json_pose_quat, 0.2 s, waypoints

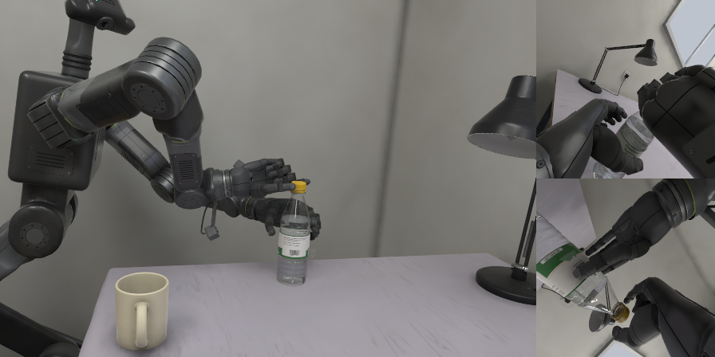R 516 -352 211, 66 -72 21, 73 68 0, 28, tips 15 17 125, 15 77 126, 6 43 75, -10 40 66, -21 39 60. L 521 -335 114, -9 -97 -21, -97 13 -21, 76, tips 15 -1 125, 21 -91 125, 4 -92 126, -12 -92 122, -27 -88 109. Camera 223 -1197 407, 26 94 -21, 97 -25 6
{"right": {"position": [0.516, -0.352, 0.211], "rotation": [0.712, 0.254, 0.577, -0.310], "gripper": 0.028, "thumb": [0.015, 0.017, 0.125], "index": [0.015, 0.077, 0.126], "middle": [0.006, 0.043, 0.075], "ring": [-0.010, 0.040, 0.066], "little": [-0.021, 0.039, 0.060]}, "left": {"position": [0.521, -0.335, 0.114], "rotation": [0.416, 0.459, -0.627, 0.472], "gripper": 0.076, "thumb": [0.015, -0.001, 0.125], "index": [0.021, -0.091, 0.125], "middle": [0.004, -0.092, 0.126], "ring": [-0.012, -0.092, 0.122], "little": [-0.027, -0.088, 0.109]}}

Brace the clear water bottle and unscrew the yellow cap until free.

{"right": {"position": [0.523, -0.359, 0.207], "rotation": [0.711, 0.253, 0.577, -0.310], "gripper": 0.023, "thumb": [0.015, 0.022, 0.125], "index": [0.015, 0.073, 0.126], "ring": [-0.010, 0.040, 0.067]}, "left": {"position": [0.519, -0.349, 0.112], "rotation": [0.415, 0.460, -0.627, 0.472], "gripper": 0.069, "thumb": [0.015, -0.004, 0.125], "index": [0.021, -0.086, 0.125], "middle": [0.004, -0.087, 0.126], "ring": [-0.012, -0.087, 0.122], "little": [-0.027, -0.084, 0.109]}}
